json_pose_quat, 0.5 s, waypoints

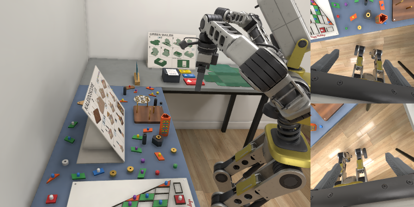R 343 -212 335, 0 0 -100, 0 -100 0, 110. L 370 161 344, 0 0 -100, 0 -100 0, 110. Base. Camera 345 962 675, 20 -85 -49, -96 -28 9
{"right": {"position": [0.343, -0.212, 0.335], "rotation": [0.000, -1.000, 0.000, 0.000], "gripper": 0.110}, "left": {"position": [0.370, 0.161, 0.344], "rotation": [0.001, 1.000, 0.000, 0.000], "gripper": 0.110}, "base": [0.000, 0.000, 0.000]}

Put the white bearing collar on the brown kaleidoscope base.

{"base": [0.087, -0.011, -0.240]}
